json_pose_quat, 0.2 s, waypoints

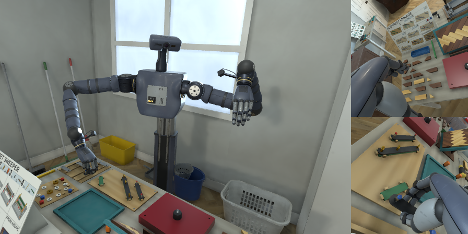R 421 -257 69, 0 0 -100, 34 94 0, 18, tips 15 31 124, 23 64 125, 6 64 125, -10 42 56, -22 41 51. L 408 453 471, 0 0 -100, -100 0 0, 96, tips 15 12 123, 21 -106 124, 4 -106 125, -13 -107 122, -28 -104 102. Base. Camera 1260 415 718, -92 -24 -30, -27 96 6
{"right": {"position": [0.421, -0.257, 0.069], "rotation": [0.001, -0.171, -0.985, -0.001], "gripper": 0.018, "thumb": [0.015, 0.031, 0.124], "index": [0.023, 0.064, 0.125], "middle": [0.006, 0.064, 0.125], "ring": [-0.010, 0.042, 0.056], "little": [-0.022, 0.041, 0.051]}, "left": {"position": [0.408, 0.453, 0.471], "rotation": [0.000, 0.707, -0.707, 0.000], "gripper": 0.096, "thumb": [0.015, 0.012, 0.123], "index": [0.021, -0.106, 0.124], "middle": [0.004, -0.106, 0.125], "ring": [-0.013, -0.107, 0.122], "little": [-0.028, -0.104, 0.102]}, "base": [0.000, 0.000, 0.000]}

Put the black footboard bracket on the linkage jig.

{"right": {"position": [0.420, -0.246, 0.069], "rotation": [0.001, -0.088, -0.996, 0.000], "gripper": 0.003, "thumb": [0.015, 0.042, 0.121], "index": [0.023, 0.060, 0.123], "middle": [0.006, 0.059, 0.123], "little": [-0.021, 0.041, 0.051]}, "left": {"position": [0.408, 0.454, 0.470]}}
